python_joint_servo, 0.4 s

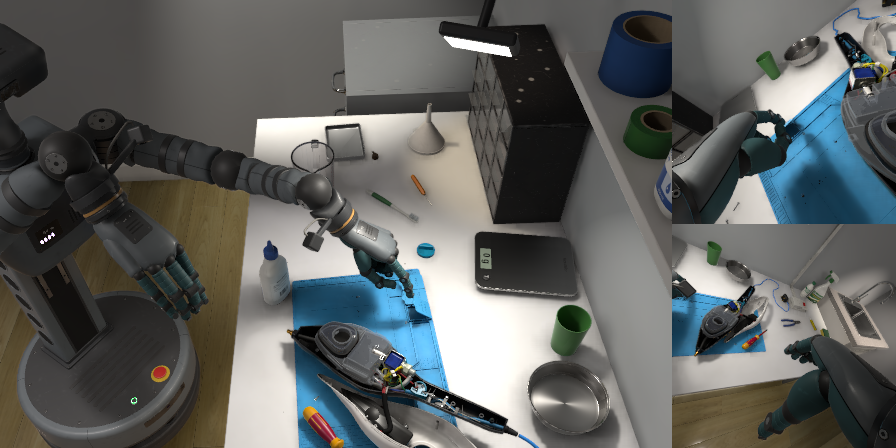R joints 124 14 -75 56 -100 100 -139, 524 -67 302, 0 0 -100, 100 0 0, 96, tips 15 -12 123, 21 106 124, 4 106 125, -13 107 122, -28 104 102. L joints 78 22 -39 50 30 -77 37, 675 249 60, 12 -10 -99, -91 -41 -7, 0, tips 33 -79 94, 29 -110 121, 5 -40 65, -10 -37 59, -22 -37 56. Torso joints 413. Camera 1066 -396 1027, -41 55 -73, 82 57 -3
right.servo_j([2.171, 0.246, -1.317, 0.979, -1.746, 1.745, -2.430])
right.gripper.move(0.096)
right.move_thumb(0.015, -0.012, 0.123)
right.move_index(0.021, 0.106, 0.124)
right.move_middle(0.004, 0.106, 0.125)
right.move_ring(-0.013, 0.107, 0.122)
right.move_little(-0.028, 0.104, 0.102)
left.servo_j([1.363, 0.388, -0.680, 0.865, 0.522, -1.343, 0.651])
left.gripper.move(0.000)
left.move_thumb(0.033, -0.079, 0.094)
left.move_index(0.029, -0.110, 0.121)
left.move_middle(0.005, -0.040, 0.065)
left.move_ring(-0.010, -0.037, 0.059)
left.move_little(-0.022, -0.037, 0.056)
torso.move(0.413)

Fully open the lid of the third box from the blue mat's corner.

left.servo_j([1.323, 0.384, -0.677, 0.866, 0.521, -1.327, 0.663])
left.move_thumb(0.033, -0.079, 0.095)
left.move_index(0.029, -0.111, 0.121)
left.move_middle(0.005, -0.040, 0.064)
left.move_ring(-0.010, -0.038, 0.059)
left.move_little(-0.022, -0.037, 0.055)
